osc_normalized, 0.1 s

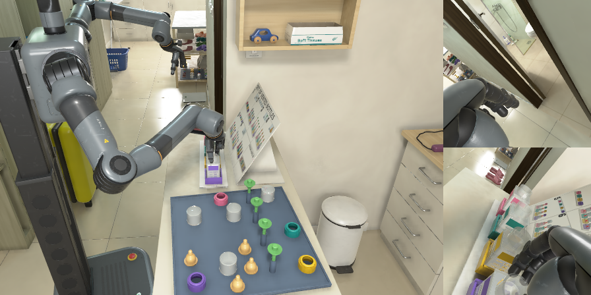R 500 -163 961, -1 1 -100, 50 87 1, 31, tips 16 21 123, 26 69 125, 6 69 124, -13 42 57. L 518 424 1118, 0 0 -100, -64 -77 0, 96, tips 17 13 122, 29 -106 123, 6 -107 125, -18 -107 121. Camera 168 -1184 1627, 29 81 -51, 94 -34 0

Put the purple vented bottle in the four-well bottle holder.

[0.000, 0.000, 0.000, 0.000, 0.000, 0.000, 0.29, 0.000, 0.000, 0.000, 0.000, 0.018, 0.001, 0.000, 0.018, 0.002, 0.000, 0.000, 0.000, 0.000, 0.000, 0.000, 0.000, 0.000, 0.000, -1.00, 0.000, 0.000, 0.000, 0.000, 0.000, 0.000, 0.000, 0.000, 0.000, 0.000, 0.000, 0.000]
